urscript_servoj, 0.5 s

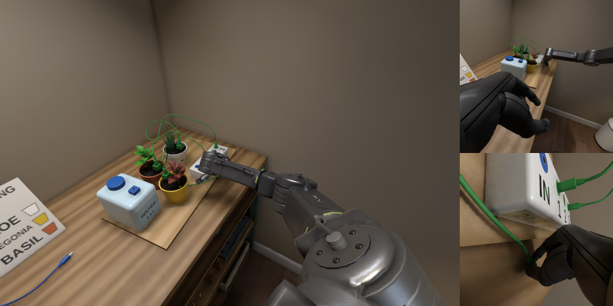R joints 41 45 -44 65 11 -74 42, 564 -516 19, -28 -43 -86, 84 -54 0, 1, tips 13 30 104, 14 50 105, 5 36 57, -8 34 52, -17 33 46. L joints 96 96 -94 132 142 -57 -2, 306 200 300, -49 -59 -64, -77 64 0, 14, tips 13 -20 104, 13 -58 105, 5 -36 62, -8 -34 56, -18 -33 50. Torso joints 798. Base. Head -46 37. Camera 114 -62 622, 55 -57 -61, -72 -70 0
servoj([0.7107, 0.7857, -0.7754, 1.1270, 0.1838, -1.2835, 0.7270]) # right
rq_move(253) # right
set_thumb([0.013, 0.030, 0.104]) # right
set_index([0.014, 0.050, 0.105]) # right
set_middle([0.005, 0.036, 0.057]) # right
set_ring([-0.008, 0.034, 0.052]) # right
set_little([-0.017, 0.033, 0.046]) # right
servoj([1.6733, 1.6733, -1.6413, 2.2992, 2.4730, -0.9980, -0.0319]) # left
rq_move(210) # left
set_thumb([0.013, -0.020, 0.104]) # left
set_index([0.013, -0.058, 0.105]) # left
set_middle([0.005, -0.036, 0.062]) # left
set_ring([-0.008, -0.034, 0.056]) # left
set_little([-0.018, -0.033, 0.050]) # left
set_torso([0.798])
set_base([0.000, 0.000, 0.0000])
set_head([-0.8017, 0.6522])

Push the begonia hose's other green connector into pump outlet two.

servoj([0.7490, 0.8461, -0.7837, 1.2286, 0.2409, -1.3695, 0.7015]) # right
rq_move(255) # right
set_thumb([0.013, 0.037, 0.102]) # right
set_index([0.015, 0.041, 0.102]) # right
set_middle([0.005, 0.036, 0.054]) # right
set_ring([-0.008, 0.034, 0.048]) # right
set_little([-0.018, 0.034, 0.044]) # right
rq_move(211) # left
set_middle([0.005, -0.037, 0.061]) # left
set_little([-0.017, -0.033, 0.050]) # left
set_base([0.000, 0.000, -0.0003])
